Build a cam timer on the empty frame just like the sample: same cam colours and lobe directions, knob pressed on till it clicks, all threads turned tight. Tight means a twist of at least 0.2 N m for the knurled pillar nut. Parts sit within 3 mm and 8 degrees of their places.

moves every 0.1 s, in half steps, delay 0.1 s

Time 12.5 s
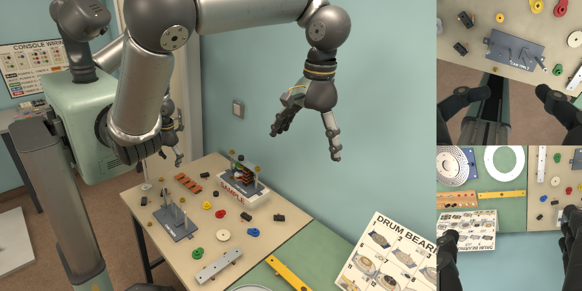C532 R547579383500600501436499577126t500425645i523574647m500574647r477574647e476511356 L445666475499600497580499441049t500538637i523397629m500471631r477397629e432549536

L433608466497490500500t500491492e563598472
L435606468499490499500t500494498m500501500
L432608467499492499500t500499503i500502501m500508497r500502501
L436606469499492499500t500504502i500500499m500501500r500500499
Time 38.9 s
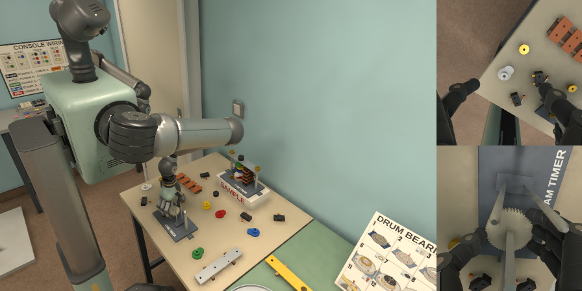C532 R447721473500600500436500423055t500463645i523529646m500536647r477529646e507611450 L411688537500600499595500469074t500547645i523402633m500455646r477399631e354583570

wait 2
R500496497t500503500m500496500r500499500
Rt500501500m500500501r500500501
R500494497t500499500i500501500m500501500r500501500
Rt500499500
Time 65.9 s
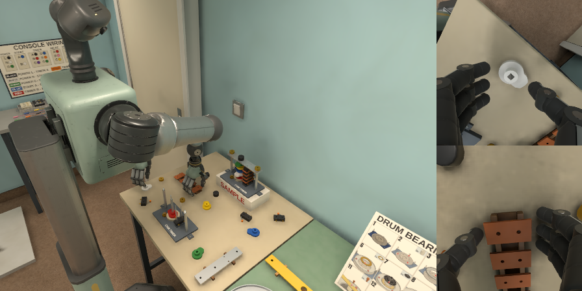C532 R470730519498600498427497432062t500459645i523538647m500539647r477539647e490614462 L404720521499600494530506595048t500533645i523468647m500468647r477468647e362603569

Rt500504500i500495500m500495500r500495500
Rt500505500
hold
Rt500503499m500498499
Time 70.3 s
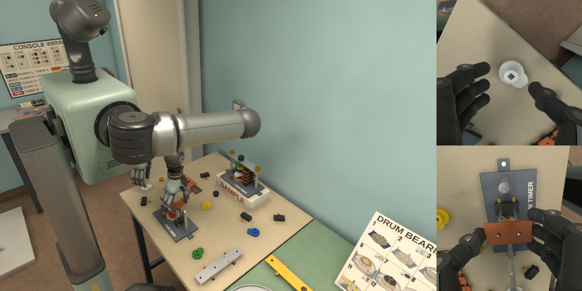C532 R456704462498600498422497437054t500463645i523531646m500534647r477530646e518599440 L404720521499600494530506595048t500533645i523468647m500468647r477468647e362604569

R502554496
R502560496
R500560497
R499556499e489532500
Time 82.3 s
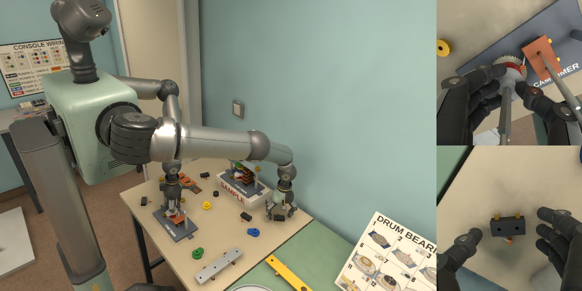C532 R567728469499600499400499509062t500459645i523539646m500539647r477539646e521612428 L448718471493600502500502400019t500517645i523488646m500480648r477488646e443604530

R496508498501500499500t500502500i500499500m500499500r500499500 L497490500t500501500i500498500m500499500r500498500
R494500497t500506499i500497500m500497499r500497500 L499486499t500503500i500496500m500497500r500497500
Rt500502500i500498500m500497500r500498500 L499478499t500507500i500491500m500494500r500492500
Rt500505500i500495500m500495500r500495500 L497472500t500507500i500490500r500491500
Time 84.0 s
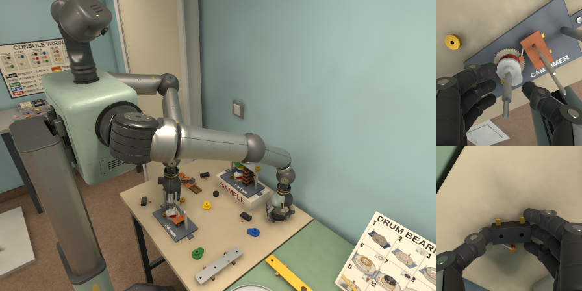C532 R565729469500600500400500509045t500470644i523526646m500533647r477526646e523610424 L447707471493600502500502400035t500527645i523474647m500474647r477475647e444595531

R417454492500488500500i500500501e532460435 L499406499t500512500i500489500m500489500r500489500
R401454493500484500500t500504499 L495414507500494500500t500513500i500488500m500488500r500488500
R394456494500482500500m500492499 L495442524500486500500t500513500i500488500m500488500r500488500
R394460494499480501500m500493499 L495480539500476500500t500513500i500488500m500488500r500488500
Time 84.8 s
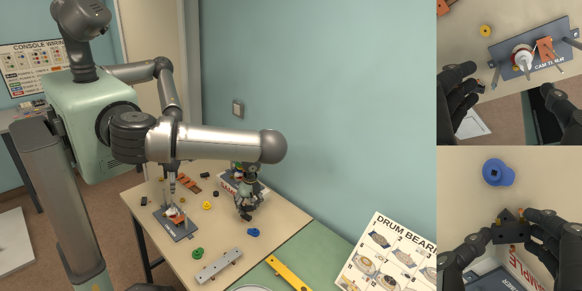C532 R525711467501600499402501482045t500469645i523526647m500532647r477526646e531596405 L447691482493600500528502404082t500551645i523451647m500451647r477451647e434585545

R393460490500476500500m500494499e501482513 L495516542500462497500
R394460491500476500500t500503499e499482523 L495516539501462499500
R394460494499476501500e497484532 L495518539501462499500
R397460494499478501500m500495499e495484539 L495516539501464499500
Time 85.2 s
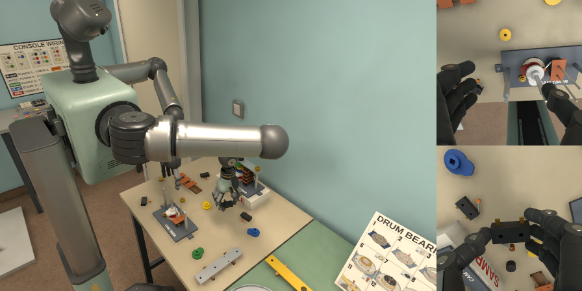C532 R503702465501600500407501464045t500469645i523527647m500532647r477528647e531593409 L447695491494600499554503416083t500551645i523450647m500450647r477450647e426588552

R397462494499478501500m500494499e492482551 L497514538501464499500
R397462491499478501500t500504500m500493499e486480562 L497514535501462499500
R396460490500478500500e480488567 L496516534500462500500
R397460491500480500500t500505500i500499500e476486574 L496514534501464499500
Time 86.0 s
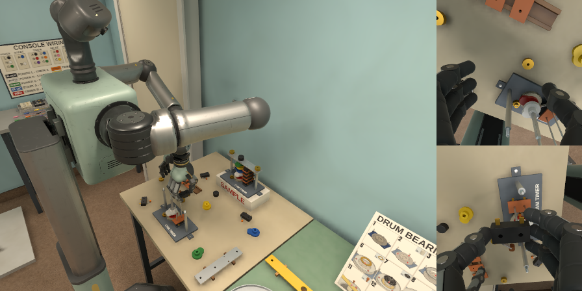C532 R460688462500600500421500439045t500469645i523526647m500532647r477527647e521588438 L446702507496600498591503459083t500551645i523450647m500450647r477450647e412593561

R486548497 L499514531501462499500
R497540497 L499514531500464500500
R500518497t500505499i500500499m500494499r500499499 L499514534500462500500
Rt500507499i500499500m500493499 L497514535503462500500
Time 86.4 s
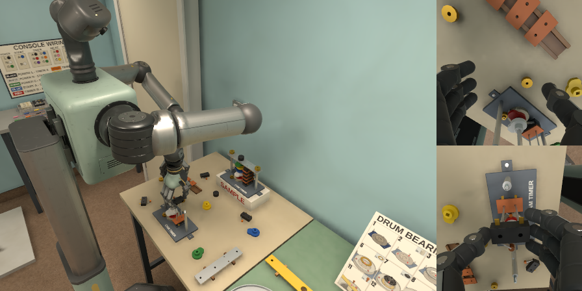C532 R457697462500600500422500438046t500469645i523527647m500532647r477528647e519595440 L446705515497600497599503487083t500551645i523450647m500450647r477450647e405595564

Ri500498500r500498500 L496514534503464500500
Rt500507499i500498500m500492499 L497514535501464499500e480502508
Rt500506499m500493499r500499500 L499516534501462499500e481504506
R500500497t500504499i500500499 L498516537501462501500
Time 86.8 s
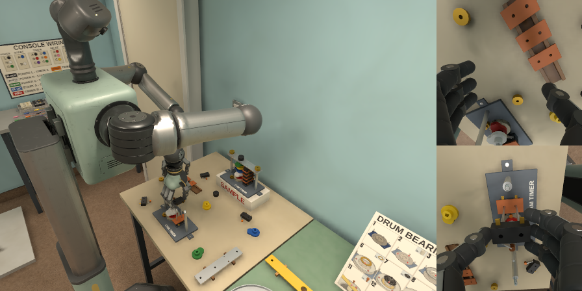C532 R456697462500600500422500438045t500470645i523526646m500532647r477526646e519595440 L446709523498600498599503515083t500551645i523450647m500450647r477450647e401596566

Rt500503499i500501500m500494499r500501500 L498516537501464501500
L498516540501464499500
Rt500502499m500495499r500502500 L497518541501462499500
Rt500503500m500494499r500501500 L497520544500462500500
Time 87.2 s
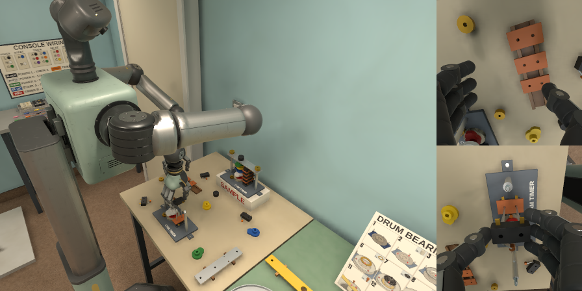C532 R457697462500600500422500438045t500469645i523527646m500532647r477527646e519595440 L446713532498600498590503543083t500551645i523450647m500450647r477450647e396599567

Rt500504500m500493499 L498522548501462501500
Rt500506499i500499500m500492499r500499500 L497528544501468501500
L497532532501478499500
Rm500493499 L499526520501486499500
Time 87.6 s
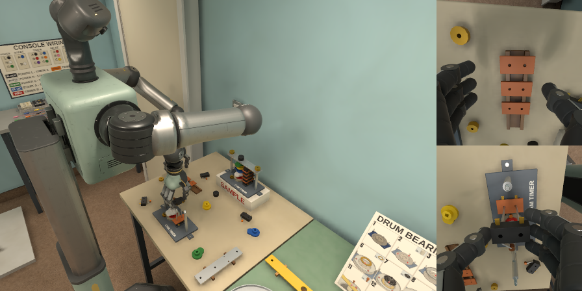C532 R457697462500600500422500438045t500469645i523527646m500532647r477527646e519595440 L445719542497600498576504565083t500551645i523450647m500450647r477450647e392603567

Rt500504499m500494499
Ri500501500 L499500499
Rt500503499r500501500 L499498496
hold
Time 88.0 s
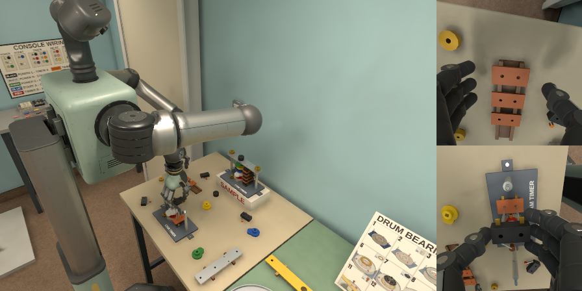C532 R457697462500600500422500438045t500469645i523526646m500532647r477527646e519595440 L445722544498600498573503568083t500551645i523450647m500450647r477450647e392604567

Rm500495499
Rt500504499m500493499
Rt500505499i500499500r500499500 L502498496
Rt500506499m500492499
hold
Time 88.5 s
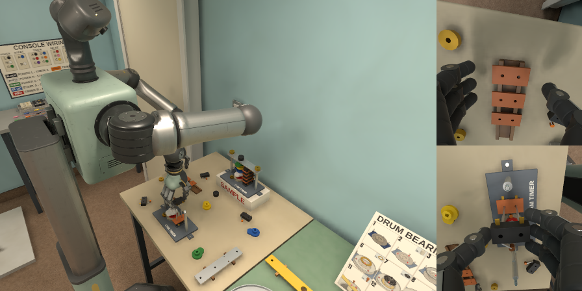C532 R457697462500600500422500438045t500469645i523527646m500532647r477527646e519595440 L446722544498600498574503568083t500551645i523450647m500450647r477450647e392604567

hold
R500500497t500505499m500493499
R500502497500498500500t500504500m500494499
R499504496t500503500i500501500r500501500
R499508496
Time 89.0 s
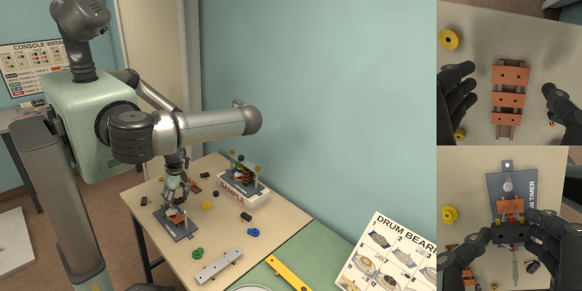C532 R457697462500600500422500437045t500469645i523526646m500532647r477527646e519595439 L446722544498600498574503568083t500551645i523450647m500450647r477450647e392604567

R500510497
R500510497t500503499m500495499
R500506497
hold
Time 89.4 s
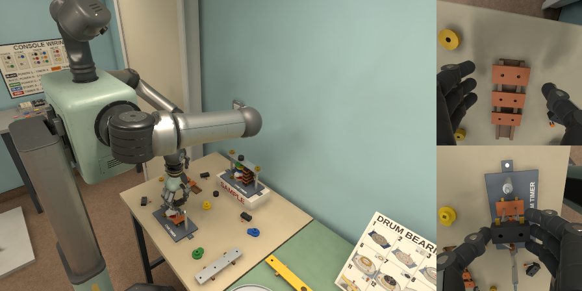C532 R457700461500600500422500437046t500469645i523527646m500532647r477527646e519597439 L446722544498600498574503568083t500551645i523450647m500450647r477450647e392604567

Rm500494499
Rt500504499m500493498
Ri500499500m500492498
R499510499t500505499r500499500
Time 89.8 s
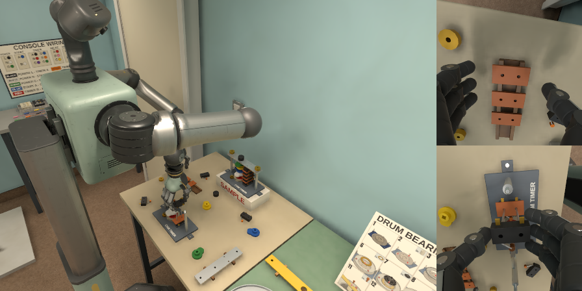C532 R457700461500600500422500437045t500469645i523527646m500532647r477527646e519597439 L446722544498600498574503568083t500551645i523450647m500450647r477450647e392604567

R497528497
R497544497501500501500m500493499
R499552499m500494499
R500556497e492532497
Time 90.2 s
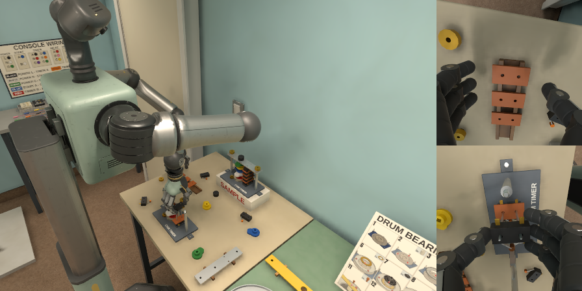C532 R456707462500600500422500437045t500469645i523526646m500532647r477527646e518604438 L446722544498600498574503568083t500551645i523450647m500450647r477450647e392604567

R500556497t500504499e492532497
R499546499r500501500
R497534497
R500520497
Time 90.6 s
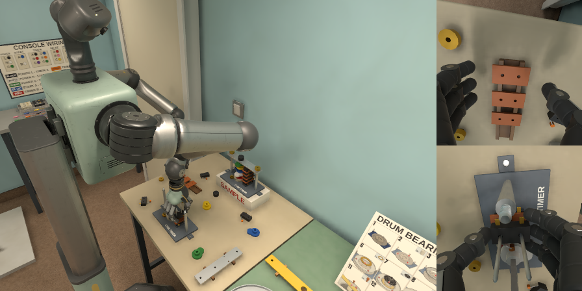C532 R457718462500600500422500437045t500469645i523526646m500532647r477527646e517610437 L446722544498600498574503568083t500551645i523450647m500450647r477450647e392604567

hold
hold
Rt500505499m500493499r500499500
hold
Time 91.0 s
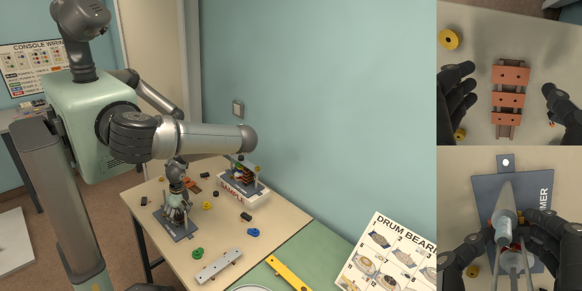C532 R457720462500600500422500437045t500469645i523526646m500532647r477527646e517611437 L446722544498600498574503568083t500551645i523450647m500450647r477450647e392604567

Rt500502500m500496500 L500510497t500495500i500503500m500503500r500502500
R499496499t500499500m500499500r500501500 L500534497t500491500i500507500m500507500r500506500
Ri500501500m500501500 L499544496t500488500i500510500m500510500r500509500
R499496499t500499500r500502500 L500534497i500511500m500511500r500511500
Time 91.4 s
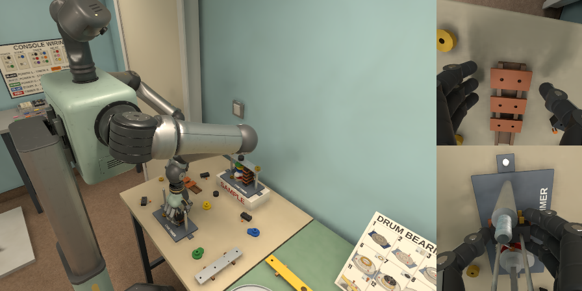C532 R456720462500600500422500437047t500468645i523526646m500533647r477527646e517610437 L446728543498600498574503568071t500545645i523456647m500456647r477455647e394608565

R500492497t500499500i500502500m500501500r500502500 L499518499501500501500t500494500i500512500m500512500r500511500
R499488496t500498500i500502500m500501500r500502500 L499506499i500505500m500505500r500510500
R499482496t500495500i500506500m500505500r500506500 Lt500496500i500505500m500505500r500505500
R499476499t500494500i500509500m500506500r500508500 Lt500495500i500503500r500504500
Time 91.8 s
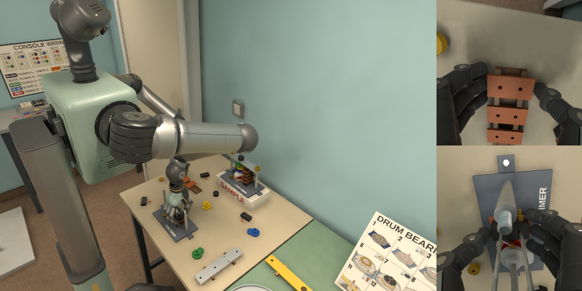C532 R457717461500600500422500437051t500466645i523529646m500535647r477530646e517609437 L446731543497600498574503568057t500539645i523465647m500465647r477466647e395609565

R499472499m500504499 Lt500499500
R499472496m500501499 Lt500497499i500501499r500502499
R499478499m500499500 Lt500495499i500501499m500503499r500502499
hold
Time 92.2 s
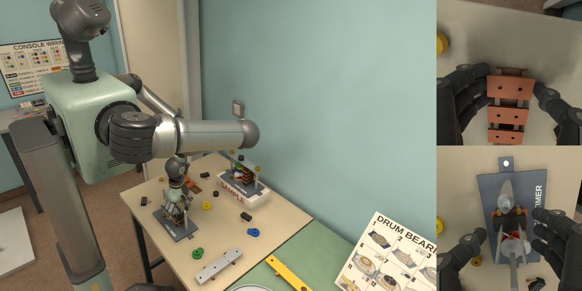C532 R457712461500600500422500437058t500462645i523536646m500538646r477536646e518606437 L446731543497600498574503568055t500538645i523468646m500465647r477468647e395609565

R500496497m500499500 Lt500495500i500502500m500505499r500502500
Lr500502500
hold
R499500499 Lr500502500
Lt500495499m500506499
hold
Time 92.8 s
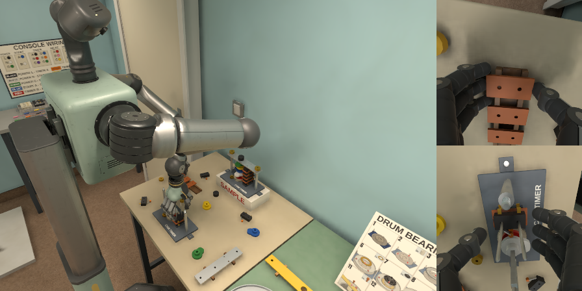C532 R457712462500600500422500437058t500462645i523536646m500537646r477536646e518605438 L446731543497600498574503568054t500537645i523469646m500465646r477471646e395609565

R500494497t500502500i500498500m500498500r500499500 L500494497
R500472497t500504500i500496500m500495500r500496500 L500472497e500480506
R499446499i500499500m500499500r500499500 L502444493e497464511
R497420497t500501500i500499500m500499500 L502420479500502500500
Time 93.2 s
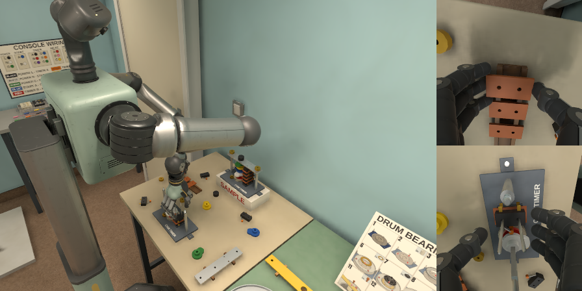C532 R457706462500600500422500437052t500464645i523534646m500534646r477534646e519601438 L446725543497600498574503568054t500537645i523469646m500465646r477471646e394605566

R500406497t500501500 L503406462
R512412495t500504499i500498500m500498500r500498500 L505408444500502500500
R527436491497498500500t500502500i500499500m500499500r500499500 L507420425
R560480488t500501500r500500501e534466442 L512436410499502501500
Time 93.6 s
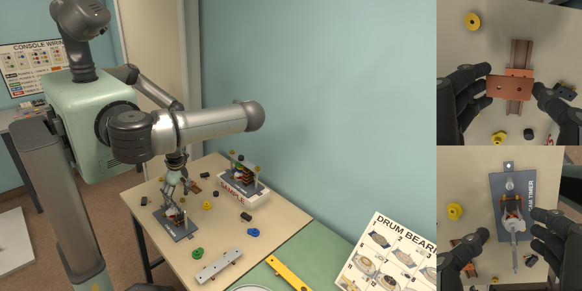C532 R459688461500600500423500437050t500467645i523533646m500534647r477534646e522588436 L447706532498600498575503567054t500537645i523469646m500465646r477471646e395597568

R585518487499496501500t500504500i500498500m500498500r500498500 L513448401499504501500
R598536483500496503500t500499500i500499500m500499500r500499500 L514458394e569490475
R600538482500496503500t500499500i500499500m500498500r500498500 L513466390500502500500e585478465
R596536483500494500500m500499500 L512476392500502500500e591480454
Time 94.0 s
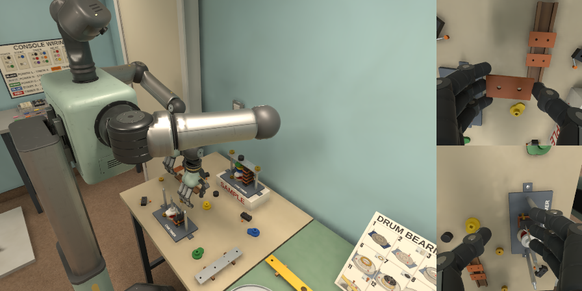C532 R480694458498600499424498435048t500467645i523533646m500533647r477533646e530588416 L450696510498600498576503565050t500535644i523469646m500467646r477472646e410593562

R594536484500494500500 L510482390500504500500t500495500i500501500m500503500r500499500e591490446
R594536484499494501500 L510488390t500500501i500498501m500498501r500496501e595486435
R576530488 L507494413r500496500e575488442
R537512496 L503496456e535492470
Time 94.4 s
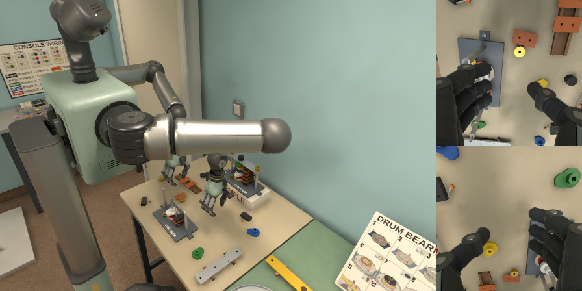C532 R500702455497600498427496432048t500466645i523533646m500532647r477532647e532589403 L452694487498600499577503564047t500533645i523468647m500469646r477469647e429590550

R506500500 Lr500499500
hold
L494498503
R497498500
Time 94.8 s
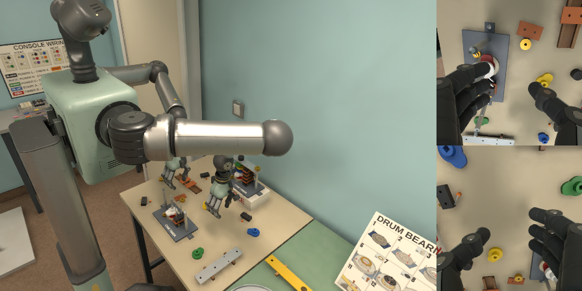C532 R501702455498600498427497432048t500466645i523533646m500532647r477532647e532589402 L452694487498600498577503564048t500534645i523468647m500468647r477468647e430590549

L500508503500478500500t500504500i500496500m500496500r500496500
L499520514500448500500t500507500i500493500m500492500r500493500
L495526521500430500500t500511500i500490500m500490500r500490500
L493524522500426500500m500492500r500492500
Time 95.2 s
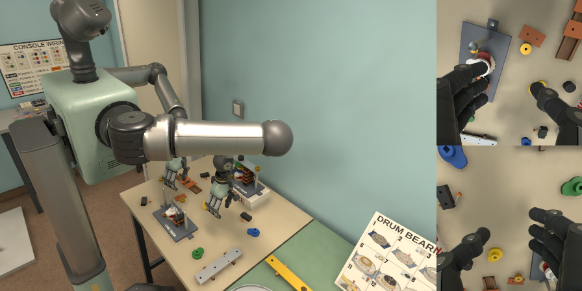C532 R502702455498600498427497432048t500466645i523533646m500532647r477532647e532589402 L452697489498600498552503585059t500539645i523462647m500462647r477462647e427594551

L494522520499426499500
L496520517500426497500e478522512
L497518514501426499500t500501500e481522509
L495518513500426500500e480520510
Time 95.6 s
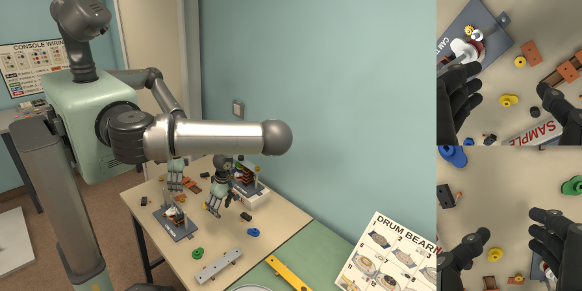C532 R501702455498600498427497432048t500466645i523533646m500532647r477532647e532589402 L452701492500600497506503600069t500544645i523458647m500458647r477457647e423599553

L495518513500426500500
L497518514500426500500
L497518514499426499500
L497518514500426497500
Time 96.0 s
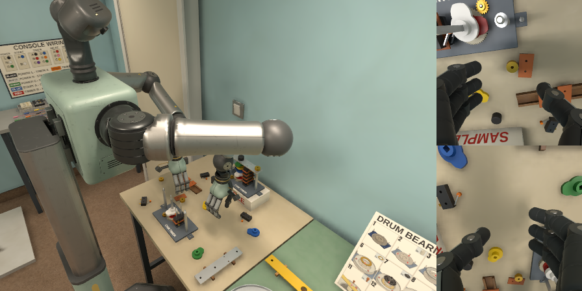C532 R501702455498600498427497432048t500466645i523533646m500532647r477532647e532589402 L452706496501600497445503583069t500544645i523458647m500457647r477457647e417605556

L497518514501426499500
L495518513500426500500e484520504
L497518514499426499500e481518503
L497518514499426499500e481518503
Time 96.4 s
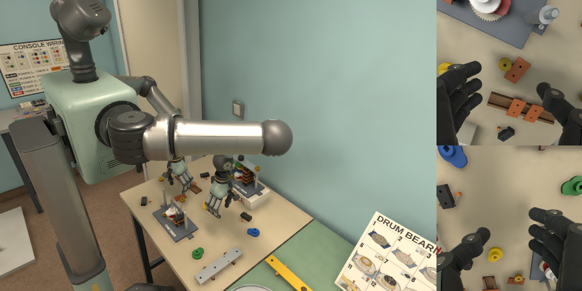C532 R501702455498600498427497432048t500466645i523533646m500532647r477532647e532589402 L452710499502600499409503541069t500544645i523458647m500457647r477457647e413610556

L497518514500424500500e484522501
L497520514501426499500
L497522514501428499500
L496524517500428500500
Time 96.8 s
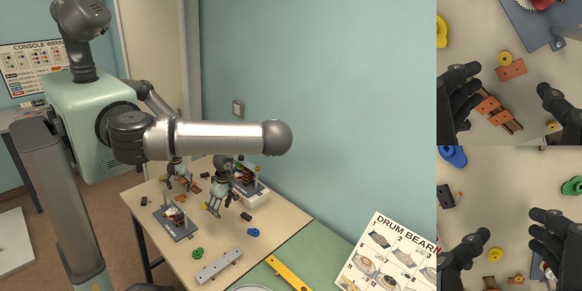C532 R501702455498600498427497432048t500466645i523533646m500532647r477532647e532589402 L451715502503600501401503484069t500544645i523458647m500457647r477457647e409616556

L495528515500438500500
L497534511501456499500
L497526506501474499500
hold
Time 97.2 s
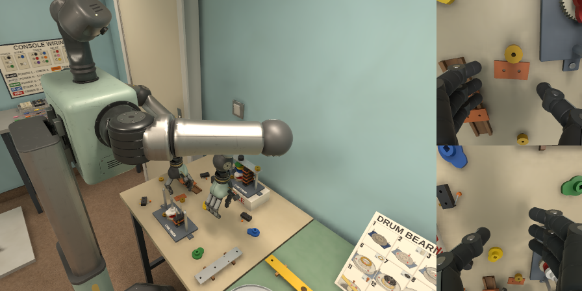C532 R501702455498600498427497432048t500466645i523533646m500532647r477532647e532589402 L451722505502600502413503451069t500544645i523458647m500457647r477457647e406621555

hold
L497528497499502499500e499508496
L499556496e498522489
L499554496499502499500e496524487
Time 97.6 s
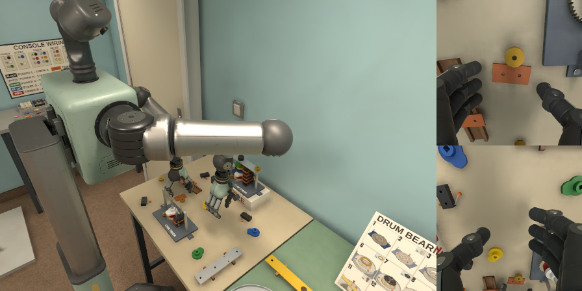C532 R501702455498600498427497432048t500466645i523533646m500532647r477532647e532589402 L451728504502600501413503451069t500544645i523458647m500457647r477457647e406624554

L499534499
L497518500
hold
hold
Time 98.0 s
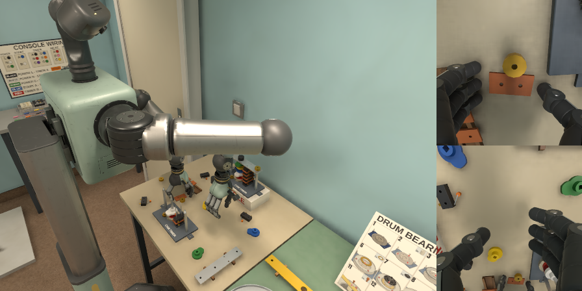C532 R501702455498600498427497432048t500466645i523533646m500532647r477532647e532589402 L451731504501600500412501452070t500545644i523457647m500457647r477457647e406625553

Lt500497501i500502500m500502500r500502500
Lt500494501i500505500m500505500r500505500
Lt500490501i500508500m500509500r500508500
Lt500498501i500501500m500501500r500501500
Lt500493500i500501500m500501500r500501500
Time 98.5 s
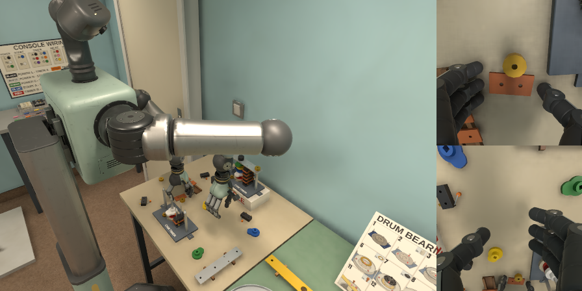C532 R501702455498600498427497432048t500466645i523533646m500532647r477532647e532589402 L451731504501600500412501452065t500544645i523461647m500462647r477461647e406625553

Lt500492500i500502500m500501500r500501500
Li500502500
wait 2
R520506498 L497490500
R546516493499498501500 L497460500
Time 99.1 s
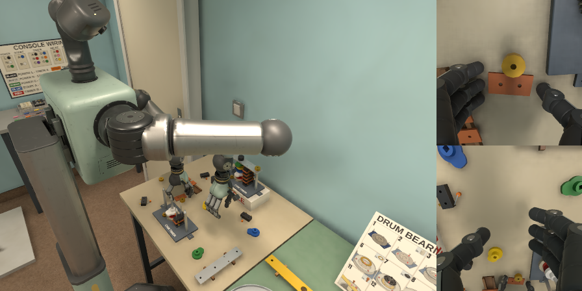C532 R503703455498600498427497432048t500466645i523533646m500532647r477532647e532589402 L451730504501600500412501452060t500541645i523462647m500462647r477461647e406625553

R567524490499496501500 L499422499t500494500i500503500m500502500r500503500
R578530488500496500500 L497402497t500495500i500503500m500503500r500504500e508450523
R566526489500496500500 L497418497501504499500t500498500r500503500e512454516
R531512493 L497462497t500498500i500504500m500504500r500505500e508478506
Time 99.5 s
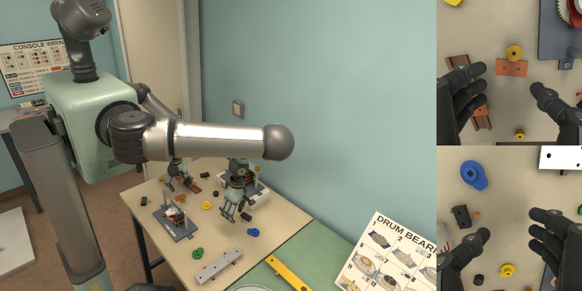C532 R519709453497600497429495430048t500466645i523533646m500532647r477532647e533590398 L451713504503600501412504453052t500535645i523464647m500465647r477464647e406616558

L497492500t500497500i500502500m500502500r500502500
Lt500500501i500501500m500501500r500501500
L499498501t500499500r500501500
Lt500501500i500501500m500501500
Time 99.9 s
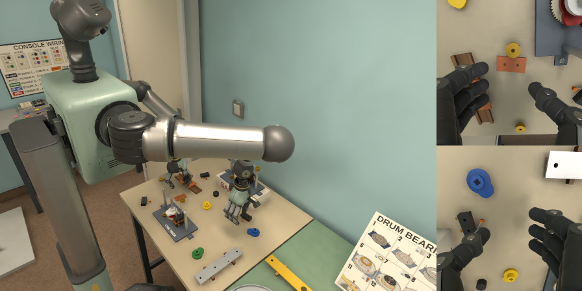C532 R520709452497600497429495429048t500466645i523533646m500532647r477532647e532590397 L451712504503600501412503453050t500534645i523466647m500466647r477467647e407615558

Lt500499500i500502500
Lt500503501i500496501m500498501r500495501
Lt500514504i500476502m500489503r500476502
Lt500528503i500454497m500471502r500454497
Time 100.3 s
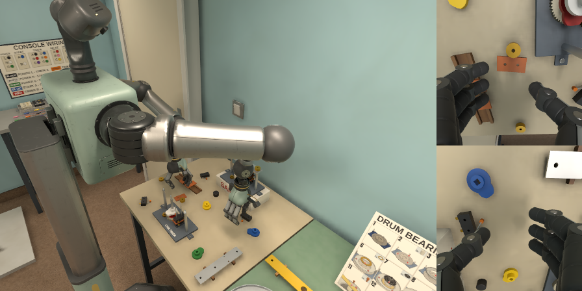C532 R520709452497600497429496429048t500466645i523533646m500532647r477532647e532590397 L451712504503600501412503453052t500535645i523465647m500466647r477465647e407615558

Lt500536500i500445487m500468500r500445487
Lt500530497m500471497
Lt500517497i500478488r500477487
Lt500508498i500488492r500486490
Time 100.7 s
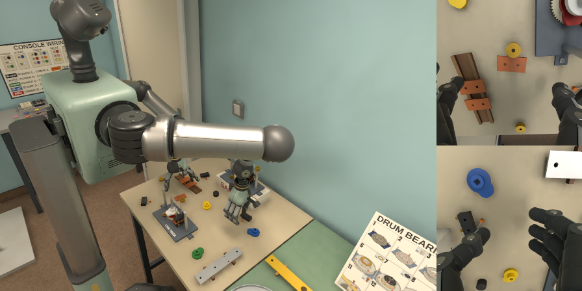C532 R520709452497600497429496429048t500466645i523533646m500532647r477532647e532590397 L451712504503600501412503453124t500571647i523407637m500429648r477407636e407615558

Lt500505498i500491493r500490493
Lt500503499i500493495
L497492500500524500500t500498499m500504500
L497480500500556500500t500494499m500507500e507472507
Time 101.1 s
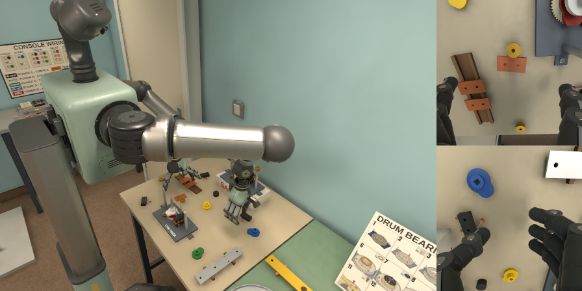C532 R520709452497600497429496429048t500466645i523533646m500532647r477532647e532590397 L451711504503600501409503460126t500574646i523398630m500428647r477398630e407615558

L499474499500572500500t500490499m500510499e519450509
L499476499501576501500t500490499m500510499e521452508
R499498499 L499478499501576501500t500491500m500510500e514462506
L497480500499576501500t500493500m500510500
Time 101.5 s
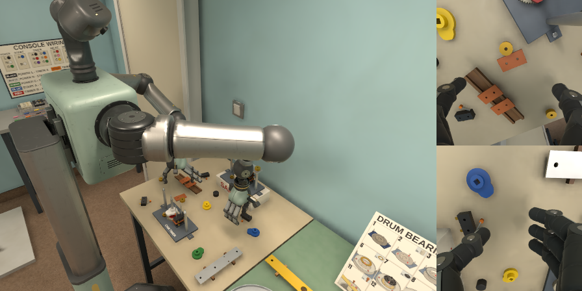C532 R520709452497600497429495429048t500466645i523533646m500532647r477532647e532590397 L451706504503600500401503514104t500563645i523397629m500440646r477399631e410605560

L499480501499578501500t500493500m500511500
L499482501501578501500t500494500m500512500
L500482500501576501500t500493500m500512497
L500482500500576500500t500493499m500512492
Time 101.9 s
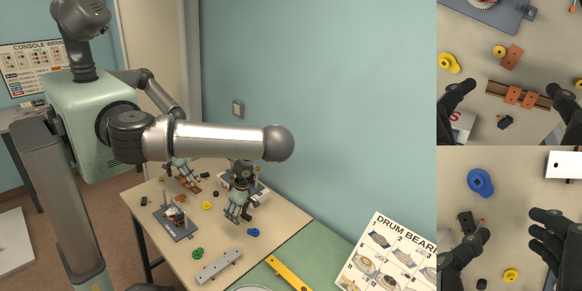C532 R520709452497600497429496429048t500466645i523533646m500532647r477532647e532590397 L451702504501600498426502567084t500556645i523397629m500454646r477399631e411600560

L500482500500576500500t500492500m500511488e510474499
L499484501503576500500t500491499m500510487e513472499
L500484500501578501500t500491495m500504493e514472498
L500484500500576500500t500490492m500504495e511470498
